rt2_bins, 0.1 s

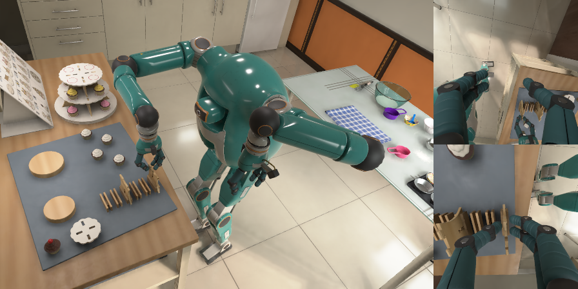R 414 35 92, -4 1 -100, -100 4 4, 12, tips 0 -15 146, 12 14 147, -12 14 147. L 294 381 284, 0 1 -100, 100 1 0, 60, tips 0 39 145, 12 -38 147, -12 -38 146. Base. Camera 776 746 981, -50 -53 -69, -80 58 13

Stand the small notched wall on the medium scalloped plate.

0 128 128 128 128 128 128 253 128 129 128 128 128 128 128 128 128 128 128 128 128 128 128 135 128 128 128 128 128 128 128 128 128 128 128 128
